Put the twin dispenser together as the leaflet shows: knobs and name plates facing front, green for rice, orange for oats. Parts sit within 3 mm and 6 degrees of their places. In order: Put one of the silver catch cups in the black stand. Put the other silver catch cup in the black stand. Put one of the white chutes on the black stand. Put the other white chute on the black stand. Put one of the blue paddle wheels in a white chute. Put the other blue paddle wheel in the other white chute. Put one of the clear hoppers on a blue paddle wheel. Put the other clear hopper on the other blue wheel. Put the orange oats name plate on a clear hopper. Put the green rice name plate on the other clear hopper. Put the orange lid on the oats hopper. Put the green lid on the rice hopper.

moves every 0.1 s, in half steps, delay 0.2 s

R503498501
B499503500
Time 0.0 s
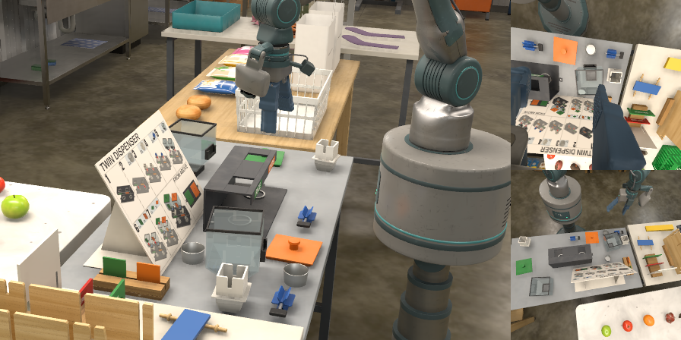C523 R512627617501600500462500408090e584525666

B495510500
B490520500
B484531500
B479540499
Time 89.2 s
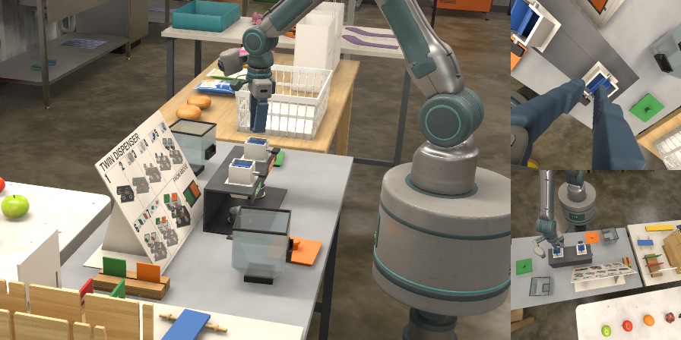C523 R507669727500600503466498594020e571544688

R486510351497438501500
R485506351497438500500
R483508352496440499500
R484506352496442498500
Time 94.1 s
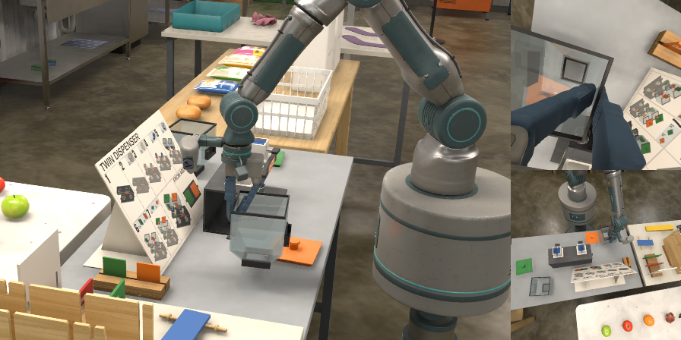C523 R494683635501600499401501513003e558549648

R482404599
R486404602502502500500
R486404604502504500500
R486408606502508498500
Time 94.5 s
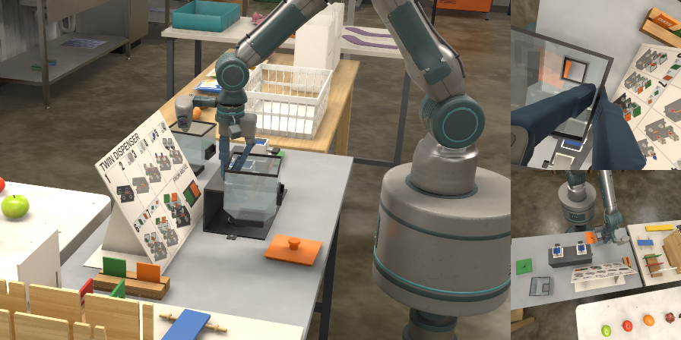C523 R490665655500600500401500513003e566542657

R487414610502510498500
R487424615500512498500
R488440618500510500500
R487470611502506500500
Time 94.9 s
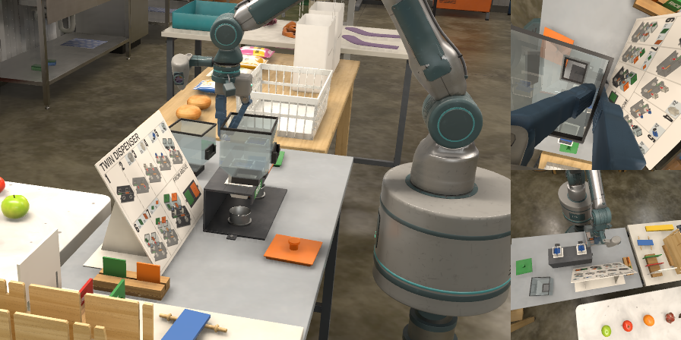C523 R487648676501600499402501519003e570540666

R487500595502504500500
R490522564
R495530536
R501520512502500500500
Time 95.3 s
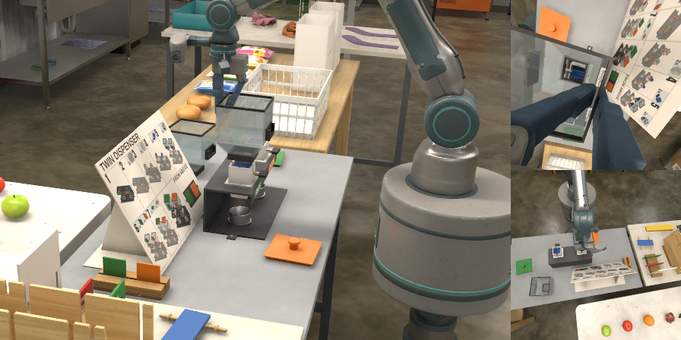C523 R484646696501600499403501522003e568542674

R503506503
hold
hold
hold
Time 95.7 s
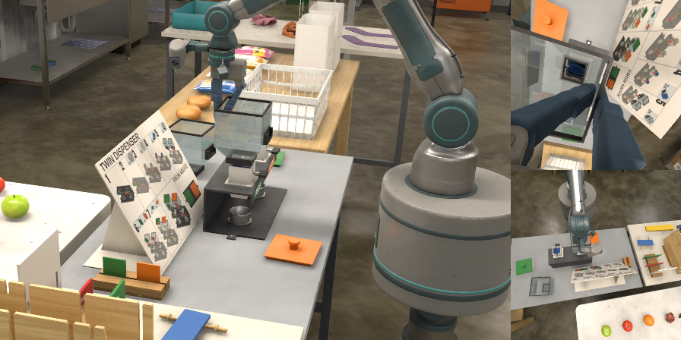C523 R484649697501600500403501523003e566543674

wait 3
R503498497500500498500
hold
R502496500
hold
hold
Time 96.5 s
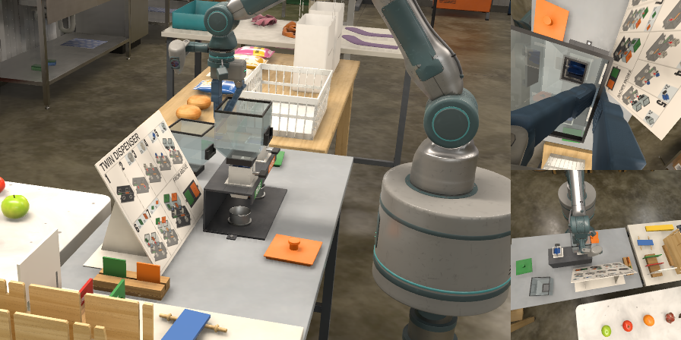C523 R484650697502600500403502523003e566543674

R504500499
R504504499
R504508499
R504508499
R504506499
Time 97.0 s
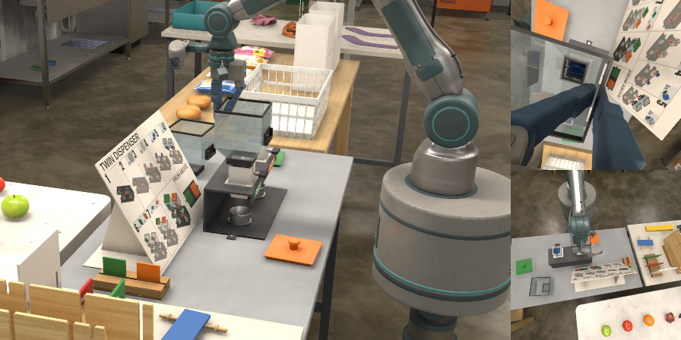C523 R484650697502600500403502523003e566544674

R504504499
R502506499
R502506499
R502506499
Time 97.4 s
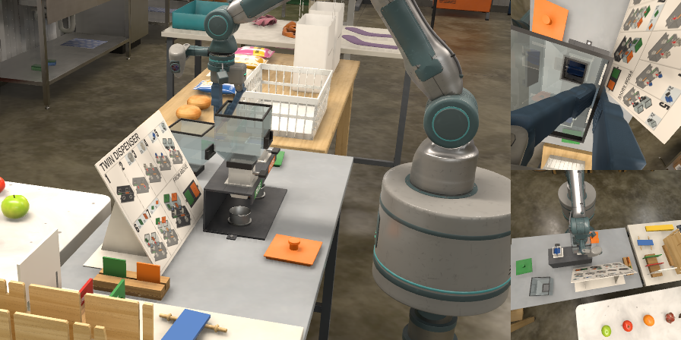C523 R484652697502600500403502523003e565544675

R502504501
R502506501
hold
hold
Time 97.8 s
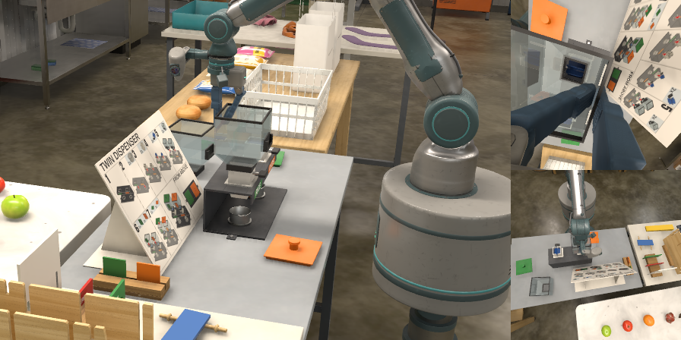C523 R484654697502600500403502522003e564544675

R504498499500500500510
R504500499
hold
hold
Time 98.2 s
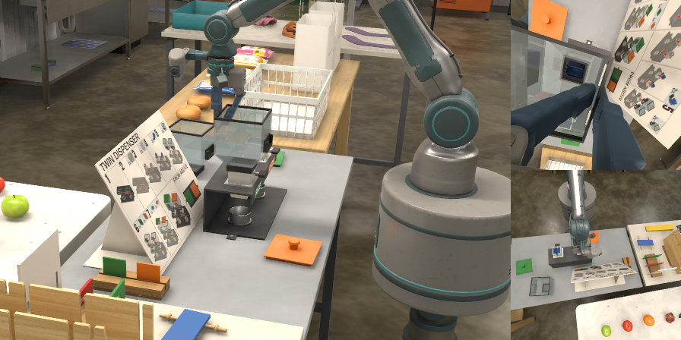C523 R484655697502600499403502522005e564545675

R502498499
R500498500
R496498501
hold
hold
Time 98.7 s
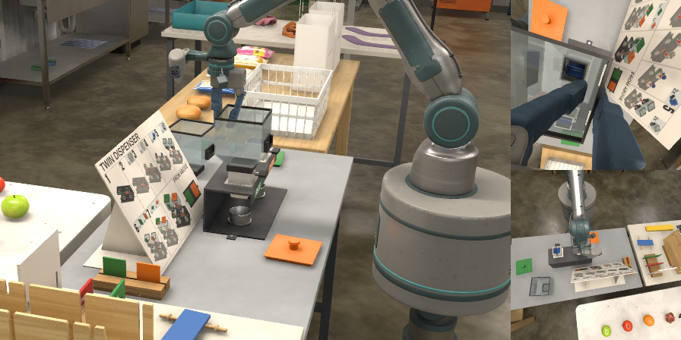C523 R484655697502600499403502522016e564545675

hold
R502478499
R502460499
R500442500
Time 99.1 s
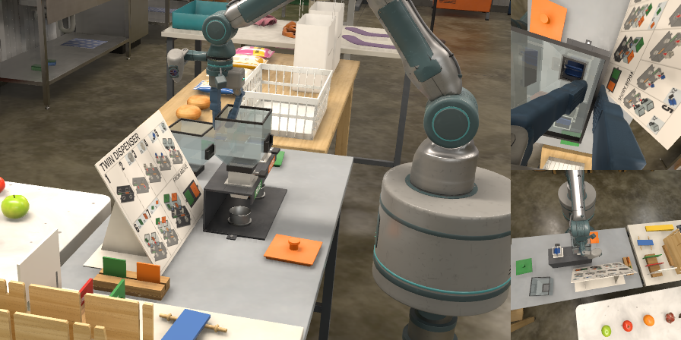C523 R483654697502600499403502522016e564545675

R499438502
R492446509
R485462519
R470484542
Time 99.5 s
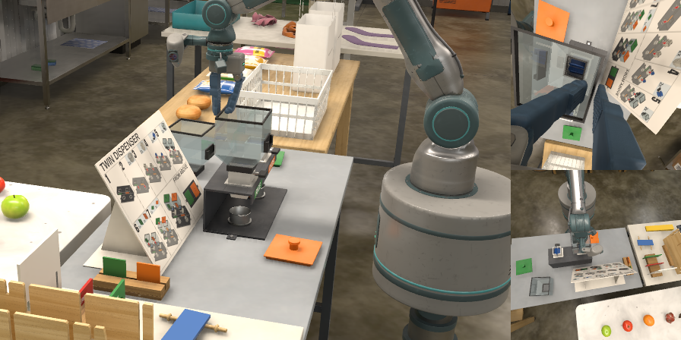C523 R483643698502600500403502522016e567543674

R458504566
R458524591
R463538607
R472546618501502502500
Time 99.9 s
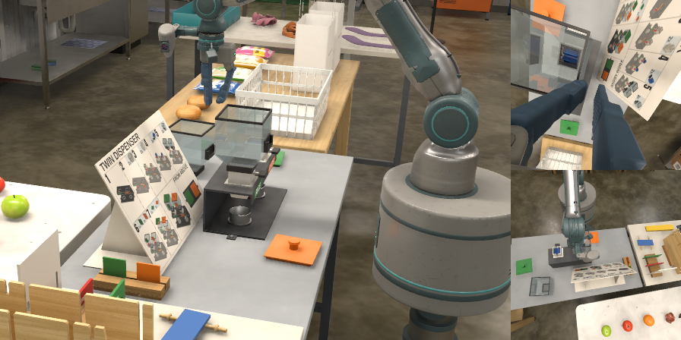C523 R475643710503600499403503522016e559549680

R480552622503504503500
R490556623503506503500
R497560623503506503500
R500562621501508502500
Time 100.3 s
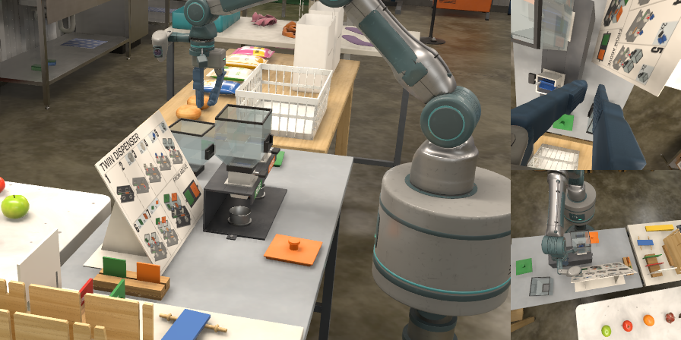C523 R470654734502600499403502525016e551561693

R503562621501508502500
R506564618503508501500
R508564614503506503500
R507562600
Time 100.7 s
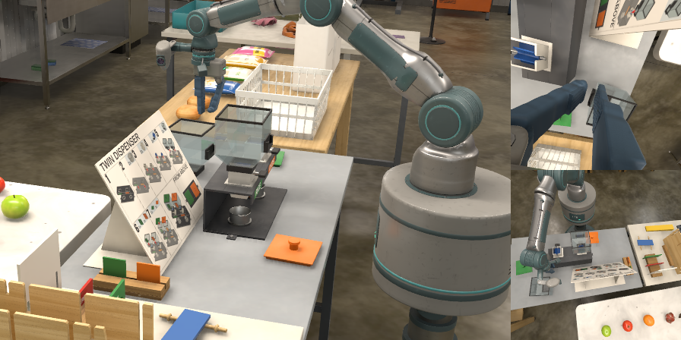C523 R470666758502600499405502530016e546577708

R504554581503502501500
R502546554
R501536532503502501500
R500520513
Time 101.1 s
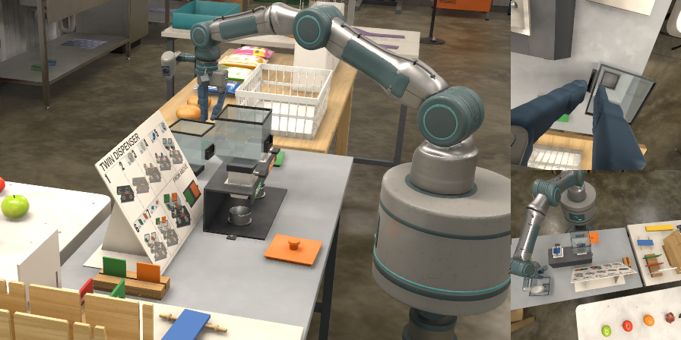C523 R471678775501600499405501532016e544594718

R501506502
hold
hold
hold
hold
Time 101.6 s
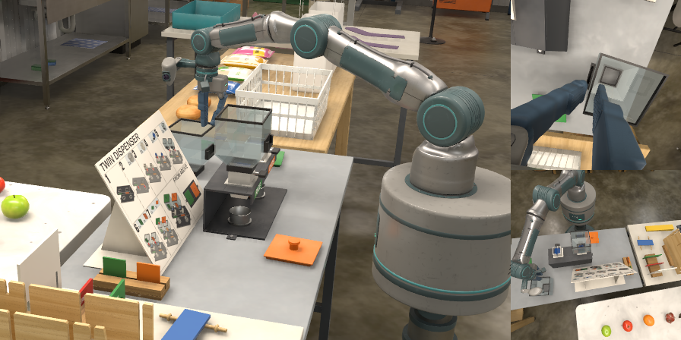C523 R471681777500600500405501532016e544597719

R502496495
hold
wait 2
R503514495
R504532494
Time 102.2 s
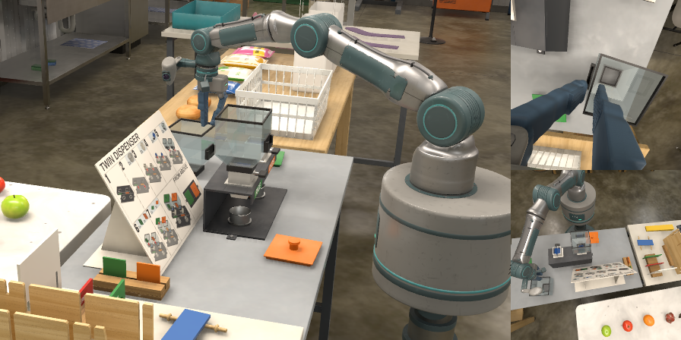C523 R471681777500600500405500532016e544596719

R504548494500498500500
R503548497
R507546496
R511538494
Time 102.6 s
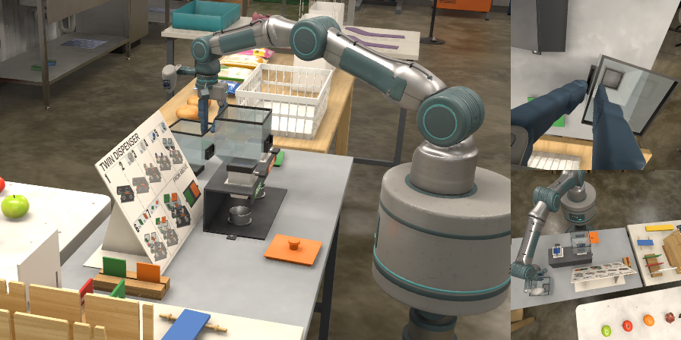C523 R471690777501600500405501531016e543599720

R511520494
hold
hold
R501496497500500500484
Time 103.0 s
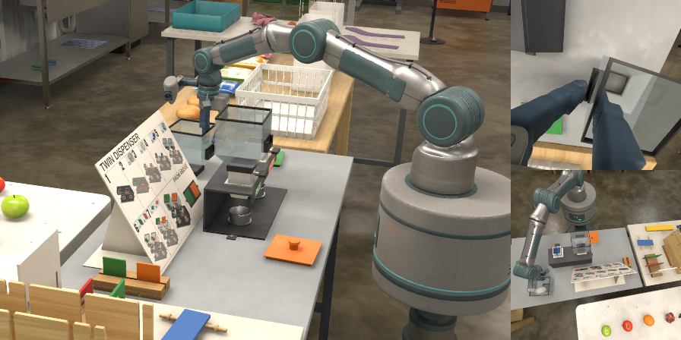C523 R473695776500600500405500531016e543600720

hold
hold
hold
R503496495
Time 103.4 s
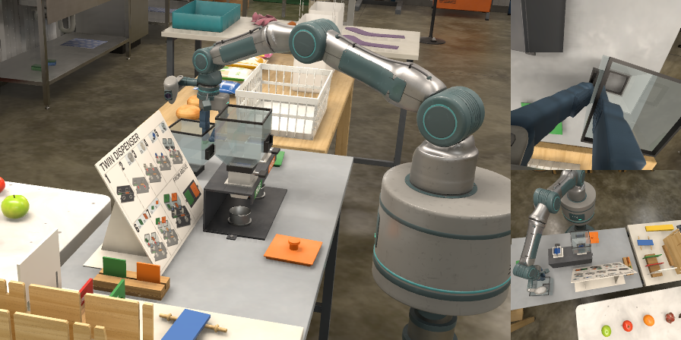C523 R472695777500600500405501531003e543600720

hold
hold
hold
hold
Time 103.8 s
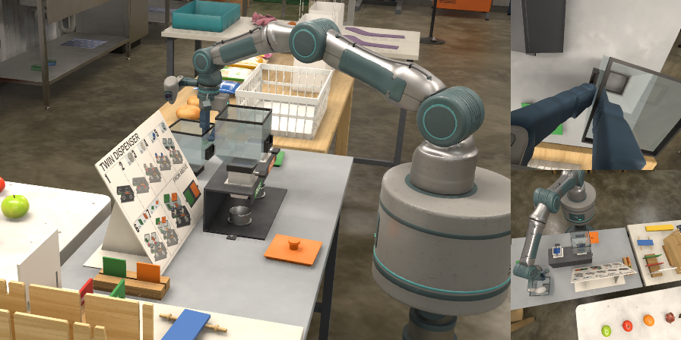C523 R473695776501600500405501531003e543600720

R503476497
R506456494
R519428481
R538414462
R557398445501500502500
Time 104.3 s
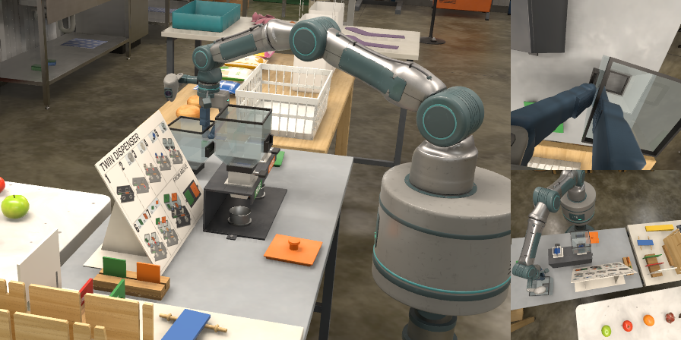C523 R473690776501600500405501531003e545593719

R572390437
R582390431
R584392431
R589398430498496499500
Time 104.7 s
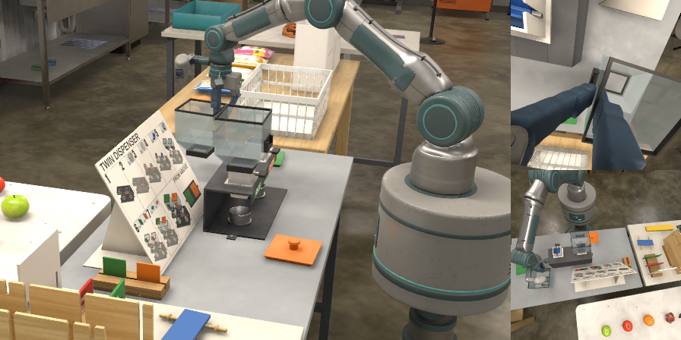C523 R485671765499600501405499531003e557566709

R593400429499494498500
R598412424499492498500
R599426419500490498500
R595458422497490497500
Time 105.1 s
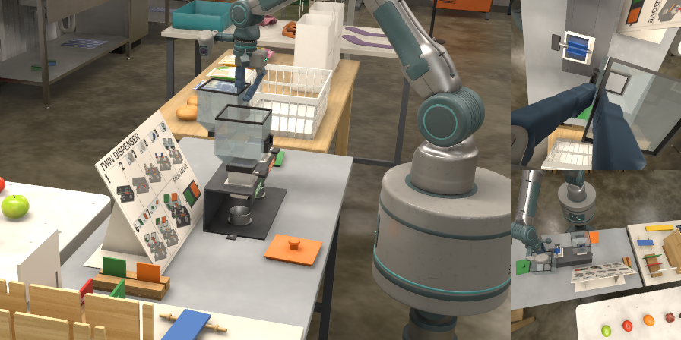C523 R502651752499600501404499529003e574545696

R583488429500492498500
R557518449
R532530469500498498500
R514524487
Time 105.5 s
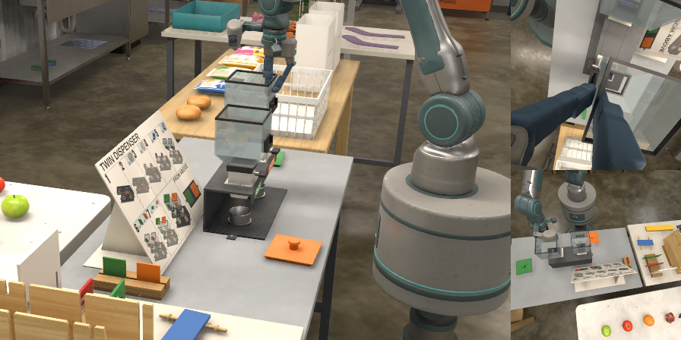C523 R520645737500600501403500522002e588535685

R505508495
hold
hold
hold
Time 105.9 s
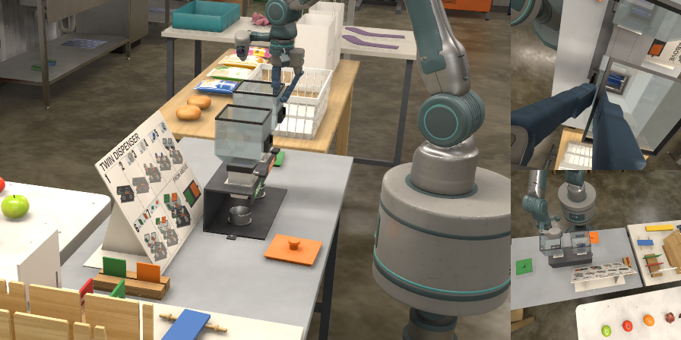C523 R523649734501600500402501522002e587535685

hold
hold
R500498500500500502500
hold
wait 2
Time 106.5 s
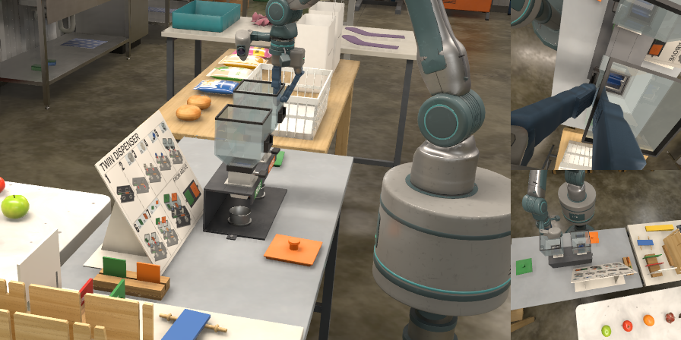C523 R523649735501600500402501522002e587535685

hold
R501498496
R501502494500502502500
R501502494
R501502496
R502502498
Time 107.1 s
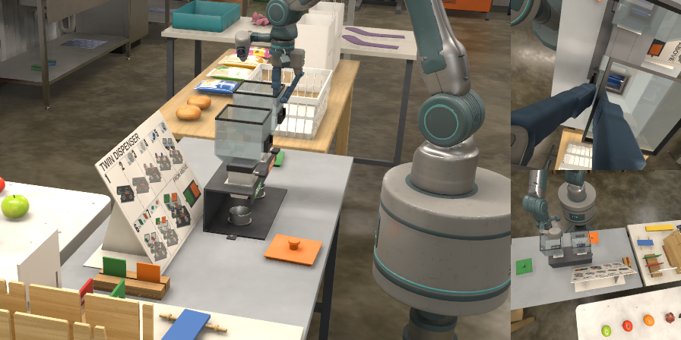C523 R523650734500600500403500523002e587535685

R502506498
R502506498
R502506498
R502506500
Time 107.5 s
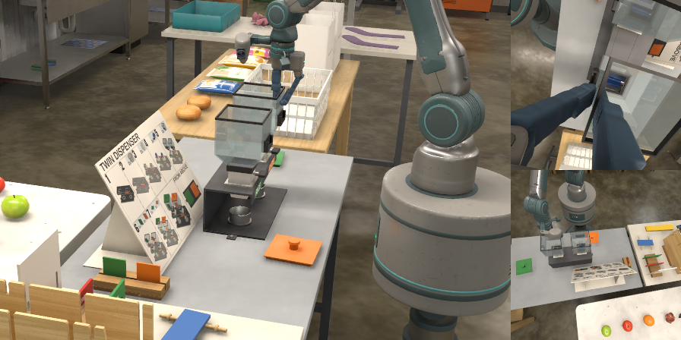C523 R523652734500600500403500523002e586536685

R502506500
R502506498
R502504498
R502502498
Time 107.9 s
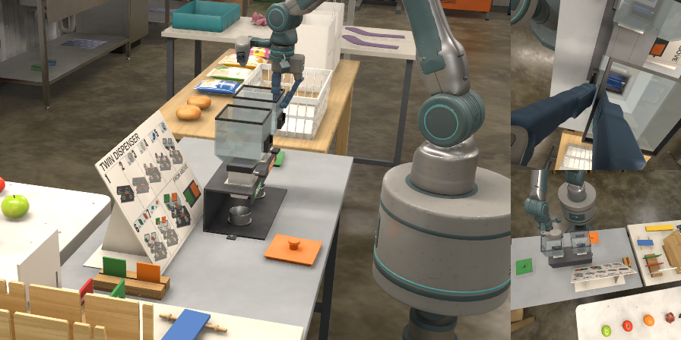C523 R523654734500600500403500523002e586536686

hold
hold
R502498498500500500510
hold
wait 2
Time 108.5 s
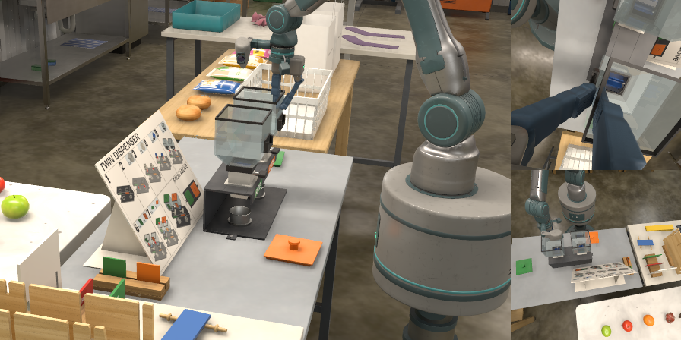C523 R523654734500600500403500523002e585536686

R502498498
hold
R500498498
R498498498
R496498499
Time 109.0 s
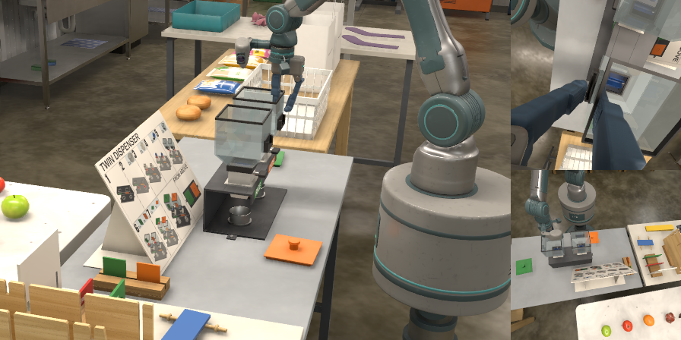C523 R523654734500600500403500523016e585536686

hold
hold
hold
R502478500
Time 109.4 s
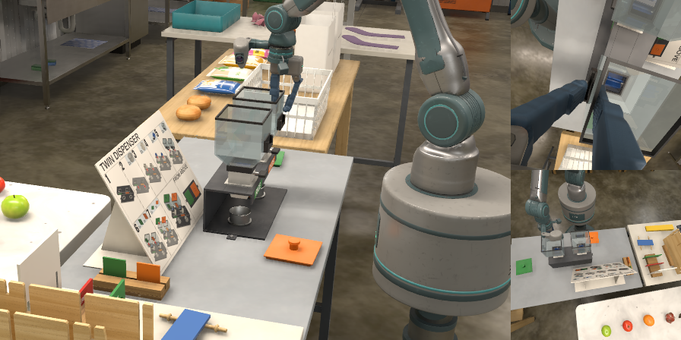C523 R522655734500600500403500523016e585536686

R502458500
R500438500
R499436496
R493446485
R485460468
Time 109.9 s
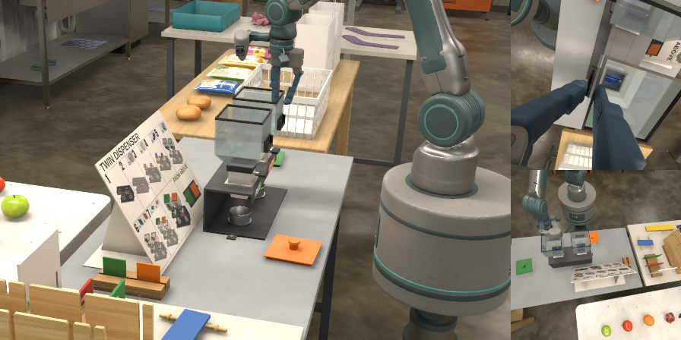C523 R522646734500600500403500523016e588534684

R473474438
R458478413500500500540
R447482389500500500540
R439486374500500500540
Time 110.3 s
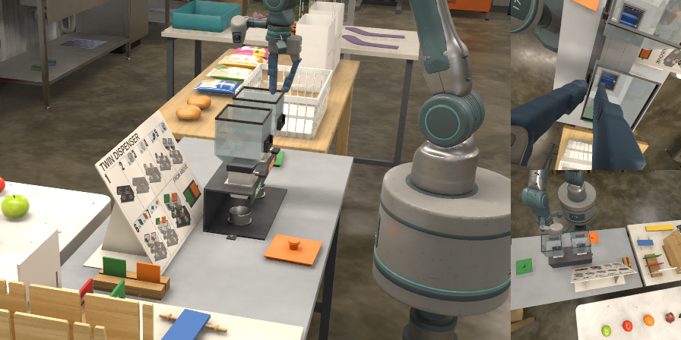C523 R518639726500600500403500523016e589533678

R434490369498500500540
R432492368498500500521
R430496371
R430500371
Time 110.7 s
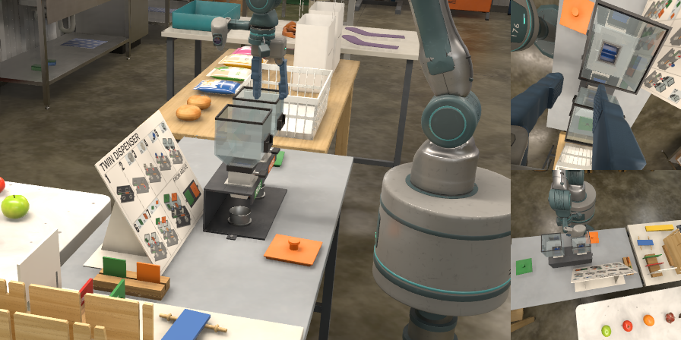C523 R505637702501600501403501523061e585533671

R429506371
R429512371
R427518374497500503500
R425524377
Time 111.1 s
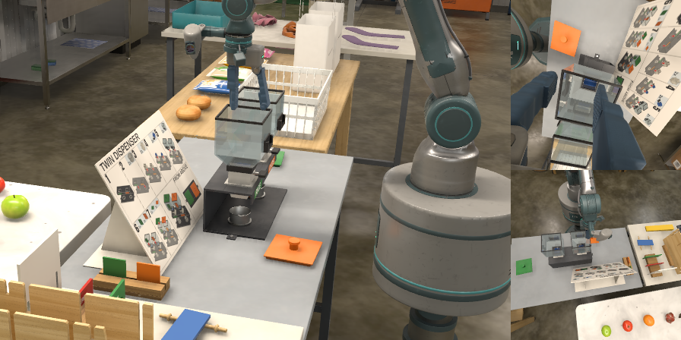C523 R488638673501600501403501523061e575537664

R425534380495500503500
R426542382
R426552388495500503500
R426560390
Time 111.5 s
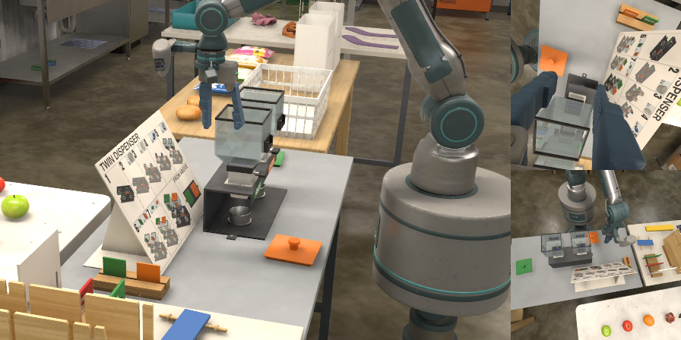C523 R475643652501600500403501523061e562545655

R428572398495498503500
R431582404495498503500
R436594413495500503500
R438602420
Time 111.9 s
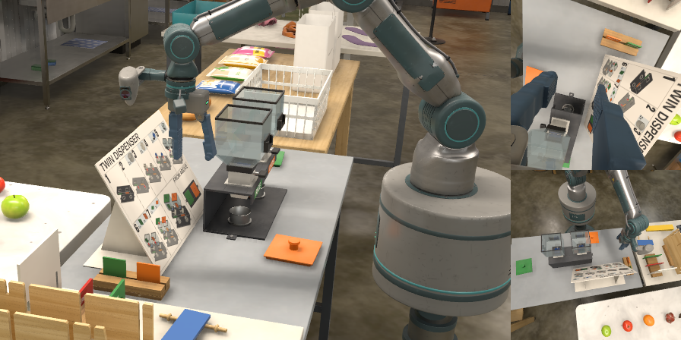C523 R458658628500600497403501522061e546560646

R444614431495500503500
R451620442
R463616460
R475602473
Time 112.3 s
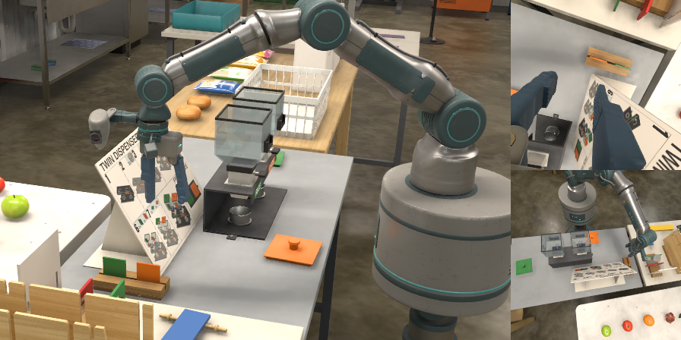C523 R447680613500600495403501523061e533580637

R486580487
R495558495
R500530500
R502510502498500502500
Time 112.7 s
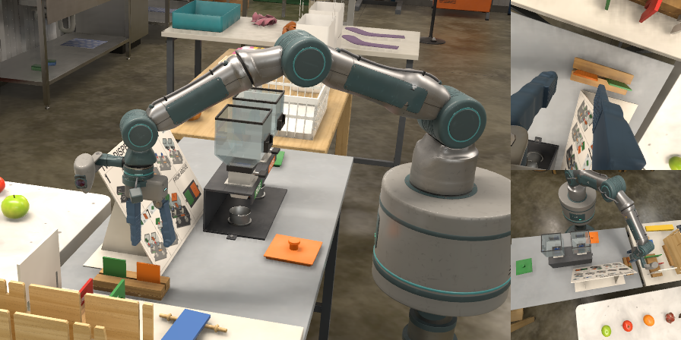C523 R443698609499600495403501523061e528594635

hold
hold
hold
hold
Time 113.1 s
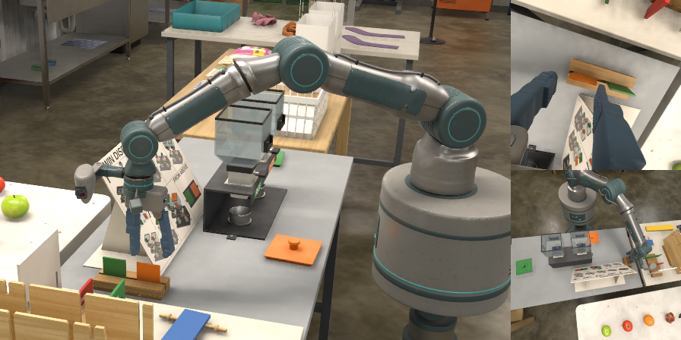C523 R443699609499600494403500523061e528594635

hold
R505496503
hold
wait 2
R501508506
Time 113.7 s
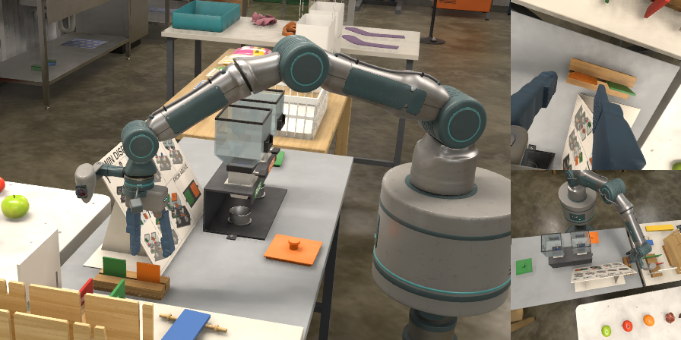C523 R443699609499600494403500523061e528594635

R501518508
R501526508500500498500
R501526504
R501528504
R502528501
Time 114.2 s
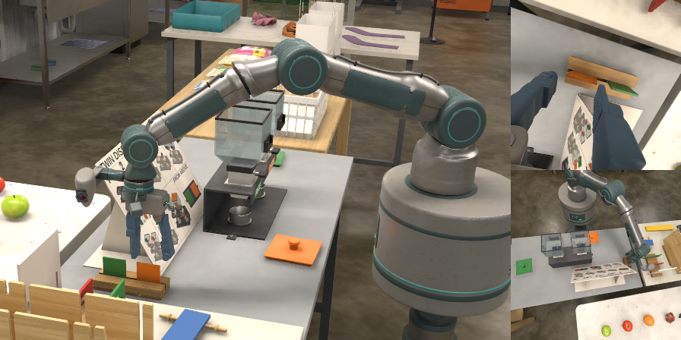C523 R443703610499600494403501523061e526597635

R506526501
R508524500
R508512500
hold
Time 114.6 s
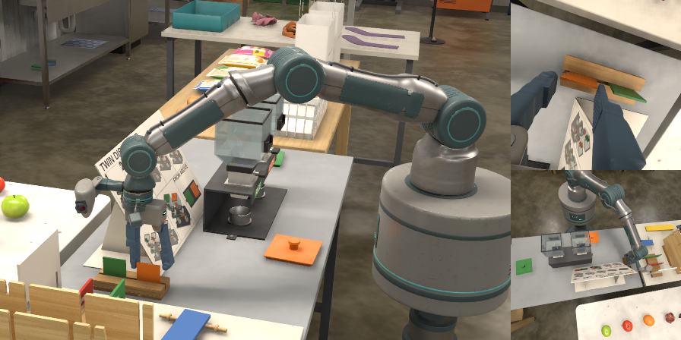C523 R443709611500600494403501523061e526601635

hold
R502496501500500502460
R502496501500500500460
R502496500500500500460
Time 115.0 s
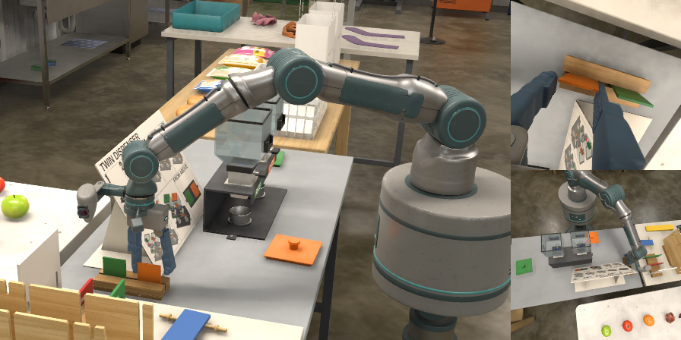C523 R444711611499600494403501523061e526600635

hold
R502498501500500502490
R502496501500500500490
R502496502500500500490
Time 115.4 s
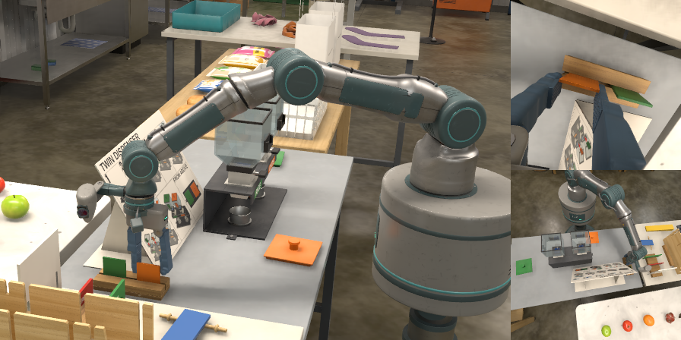C523 R443711610499600495403501523053e526601635

hold
hold
hold
hold
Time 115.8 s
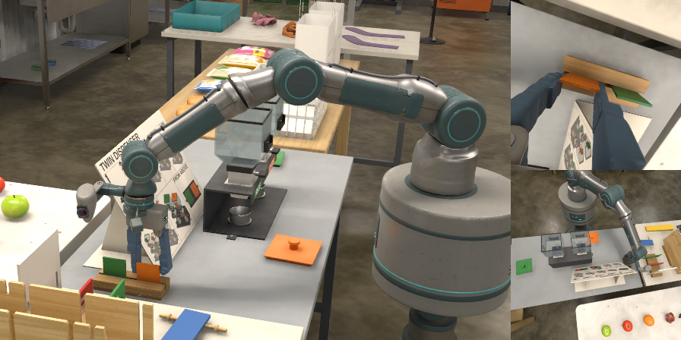C523 R443711611499600495403501523053e526601635

hold
R502482502
R502466502
R502452501
R505444503
R511426506
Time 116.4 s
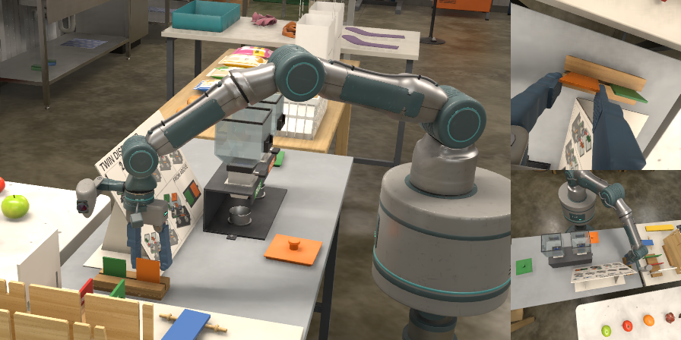C523 R443706611499600494403500523053e526597635

R519402512
R532382524
R546372536
R560374547500508498500
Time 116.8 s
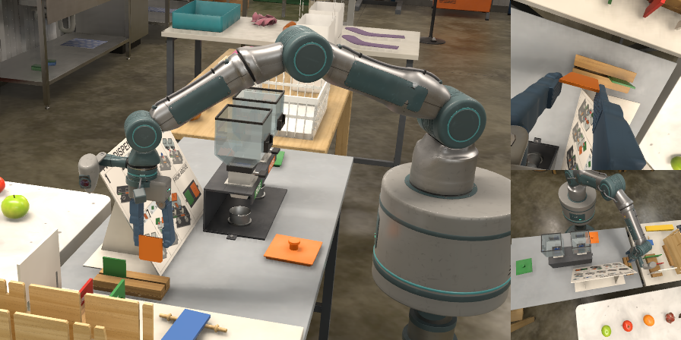C523 R446688613499600494403500523053e532583637

R569382556502518498500
R577394566502528498500
R580402573501532498500
R585408583501536498500
